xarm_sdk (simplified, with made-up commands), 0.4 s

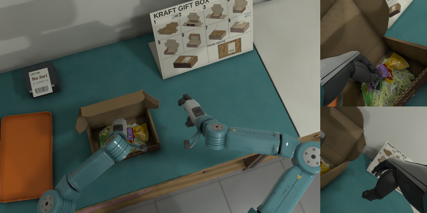R 597 -220 133, 28 13 -95, 96 -2 28, 62, tips 15 9 125, 21 85 125, 4 85 125. L 612 18 54, 0 0 -100, -99 14 0, 0, tips 15 -40 125, 22 -54 127, 4 -52 125. Base. Camera 180 9 1338, 36 -12 -93, -30 -95 0
right.set_servo_cartesian([596.5, -219.8, 132.6, 163.6, -7.5, 91.2])
right.set_gripper_position(547)
right.move_thumb(15.0, 8.6, 124.7)
right.move_index(21.0, 85.4, 125.4)
right.move_middle(3.8, 85.4, 125.4)
left.set_servo_cartesian([611.6, 17.9, 53.9, 179.8, 0.2, -98.2])
left.set_gripper_position(0)
left.move_thumb(14.6, -40.0, 125.1)
left.move_index(22.1, -53.7, 126.5)
left.move_middle(4.0, -52.1, 125.4)
base.move(0.0, 0.0, 0.0)

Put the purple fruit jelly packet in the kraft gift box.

right.set_servo_cartesian([596.7, -219.7, 132.6, 163.6, -7.5, 91.2])
right.set_gripper_position(548)
right.move_thumb(15.0, 8.4, 124.7)
right.move_index(20.9, 85.6, 125.4)
right.move_middle(3.9, 85.1, 125.4)
left.set_servo_cartesian([611.5, 18.7, 50.6, 180.0, 0.0, -98.2])
left.move_thumb(16.6, -57.3, 118.7)
left.move_index(20.4, -42.0, 122.2)
left.move_middle(4.5, -46.8, 122.7)
base.move(0.1, -0.1, 0.0)
